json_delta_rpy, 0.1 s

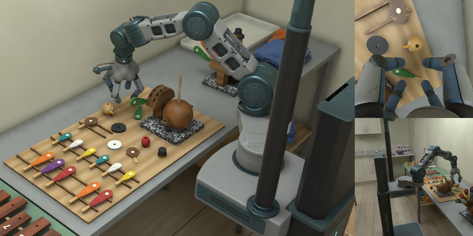R 652 -21 104, 17 -15 -97, 33 -92 20, 58, tips 0 -39 158, 39 0 157, 0 39 157, -39 0 157. Base. Camera -515 1151 1114, 51 -66 -56, -76 -64 6

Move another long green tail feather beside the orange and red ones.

{"arm": {"position": {"x": -2.1, "y": -13.7, "z": -4.0}, "rotation": {"roll": 2.0, "pitch": 1.4, "yaw": -5.5}}}
